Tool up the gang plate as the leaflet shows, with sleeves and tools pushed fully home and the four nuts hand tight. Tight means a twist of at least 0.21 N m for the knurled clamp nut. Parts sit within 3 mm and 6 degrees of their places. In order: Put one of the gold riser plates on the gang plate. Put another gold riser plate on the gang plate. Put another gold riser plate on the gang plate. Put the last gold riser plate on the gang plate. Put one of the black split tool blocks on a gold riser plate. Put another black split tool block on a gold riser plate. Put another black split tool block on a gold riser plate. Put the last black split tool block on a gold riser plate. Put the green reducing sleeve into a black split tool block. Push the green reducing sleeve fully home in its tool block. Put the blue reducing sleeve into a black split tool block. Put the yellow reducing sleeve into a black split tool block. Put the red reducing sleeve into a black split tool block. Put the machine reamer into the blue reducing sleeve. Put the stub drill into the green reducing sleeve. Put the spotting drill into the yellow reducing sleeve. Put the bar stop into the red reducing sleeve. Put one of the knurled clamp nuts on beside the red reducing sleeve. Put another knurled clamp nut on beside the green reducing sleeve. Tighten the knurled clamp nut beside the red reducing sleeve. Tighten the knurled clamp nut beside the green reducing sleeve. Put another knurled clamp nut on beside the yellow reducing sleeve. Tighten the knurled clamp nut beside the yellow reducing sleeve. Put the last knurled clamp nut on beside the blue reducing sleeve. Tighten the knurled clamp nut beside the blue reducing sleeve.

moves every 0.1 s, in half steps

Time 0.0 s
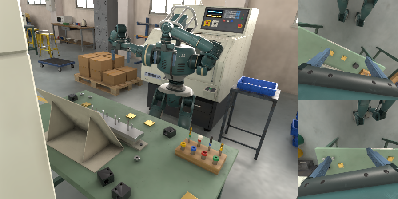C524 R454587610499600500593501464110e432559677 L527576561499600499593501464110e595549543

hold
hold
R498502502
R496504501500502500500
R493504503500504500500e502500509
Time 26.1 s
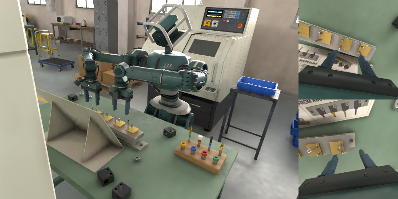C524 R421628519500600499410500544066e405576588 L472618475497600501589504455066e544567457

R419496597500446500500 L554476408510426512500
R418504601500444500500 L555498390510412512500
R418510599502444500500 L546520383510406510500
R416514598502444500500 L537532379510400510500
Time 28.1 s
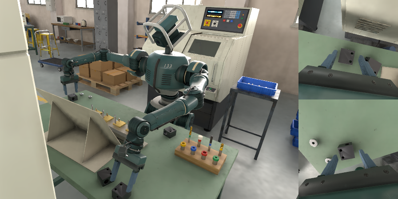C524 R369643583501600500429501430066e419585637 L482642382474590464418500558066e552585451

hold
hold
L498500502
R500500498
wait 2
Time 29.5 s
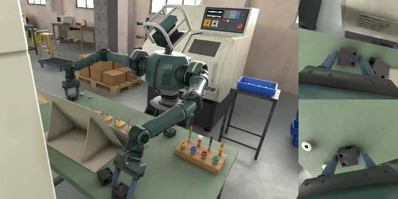C524 R370652585500600500428500431066e420585638 L483650382474590464419500559066e552589452

R500500500500500500471 L500500498500500500471
hold
hold
L500502502
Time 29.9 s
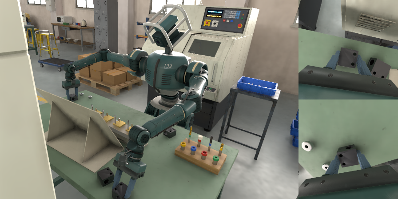C524 R370652584500600500428500431050e420585638 L483650381474590464419500559050e551590452

hold
hold
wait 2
R503480496500498500500 L499480506
R510460488500494500500 L501458518
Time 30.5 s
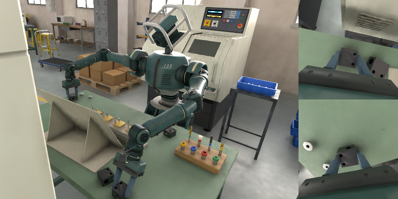C524 R370650584500600500428500430050e420585638 L482649383474590464419500559050e552589452

R527442466500478500500 L502436543500500502500
R544436447500462500500 L505430572
R558436428500450500500 L505430594
R566438417500440500500 L504432609e555436498
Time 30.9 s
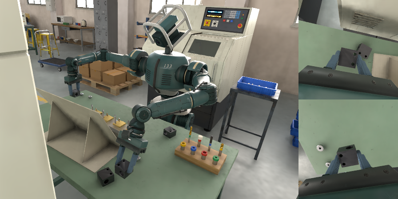C524 R381637571500600501454501411050e418584636 L483634400474589464419500559050e565578449

R571442412500438500500 L505436617502498500500e542444502
R574444408498438500500 L505438623e534454504
R577448406498436500500e467482435 L505442625e523458506
R577452406500436498500e467476425 L503446625e513460508
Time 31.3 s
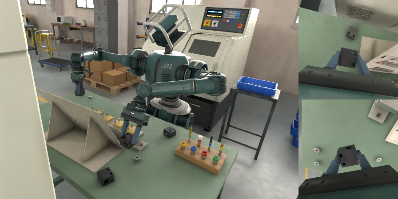C524 R395627552500600500495500400050e411582624 L484623423474589464419500558050e573567450

R576454408500438500500e469474415 L503452625e502460511
R577458406500438500500e474476412 L503456627500500498500
R577464405500438500500e480472403 L504466629
R577468403498438498500 L505480627500498500500
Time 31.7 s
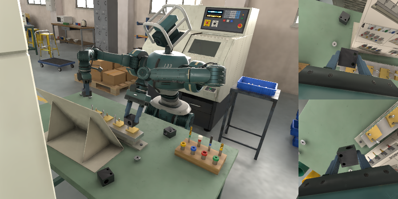C524 R414618528500600500548500412050e405576604 L485615455475590464418500558050e571559452

R579476403498438498500 L503502602
R577488406500440500500 L502520567
R561508426500454500500 L500518535
R539522452498472500500 L500506512
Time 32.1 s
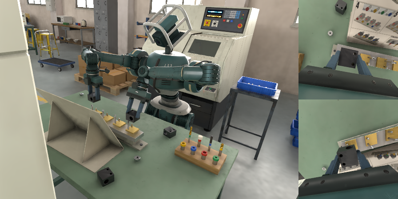C524 R428617510501600501578500438050e406573581 L485618467474590464418500557050e565557453

R519518477498486500500
hold
hold
R500496502
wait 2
R500496502
hold
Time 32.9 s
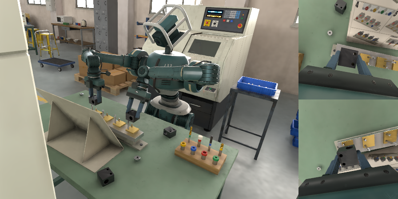C524 R430619508501600500580500440050e406574578 L485618467474590464418500557050e565557453

hold
R502496502
hold
hold
R500500502501500494500 L500498500501500494500
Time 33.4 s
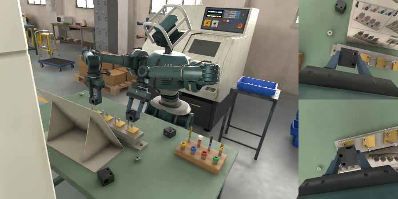C524 R430619508501600500580500440050e406574578 L485618467474590464418500557050e565557453

R500504502500500490500 L498502500500500488500
R500510500500500492500 L498506500
R500512500 L500510502
R500512500 L500512500
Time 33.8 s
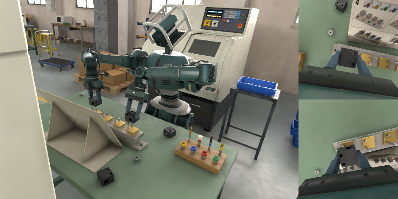C524 R430622508506600500580495441050e406576579 L485620467480591464418504557050e562558454

R498512500 L498514500
R498514502 L498514502
R500514502500500502500 L500514500
R502512502499500508500 L502512500499500508500
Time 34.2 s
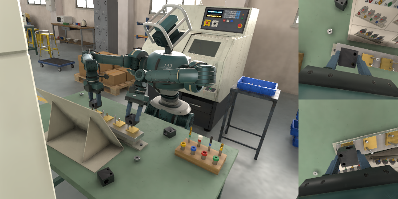C524 R430626508505600500580496441050e405578579 L485624467480591464418504557050e561560453

R504508501498500512500 L504508501498500512500
R504502501499500508500 L504504501498500510500e515500497
Le504496501
L502496502500500500500
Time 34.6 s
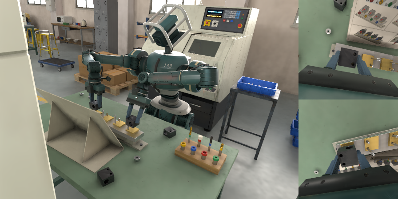C524 R430627508500600499580500441050e405577579 L485626467474589463418500558050e564560452

hold
R502498500 L500498502
R502512502 L500510502
R502526502 L502526500
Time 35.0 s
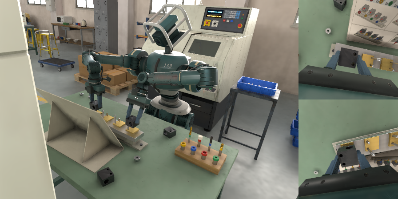C524 R430628508500600499580499441050e405578579 L485626467474589463418500558050e563561452

R502528502 L502528500
R502522502e500502500 L502522502
R502512502 L502512502
R502504502 L502504502
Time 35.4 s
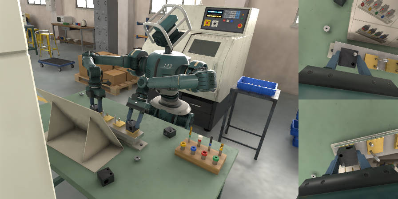C524 R430634508500600499580499441050e405579579 L485632467474589463418500557050e562564452

L500498500
R502502502500500500516 L500500500500500500516
hold
R502498502
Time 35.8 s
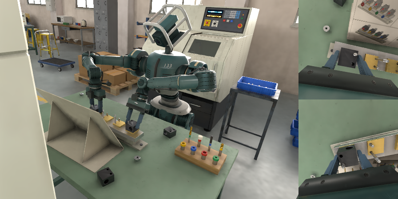C524 R430635509500600499581499441054e405580579 L485633467474589463418500557055e562564452

hold
hold
hold
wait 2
L500476500
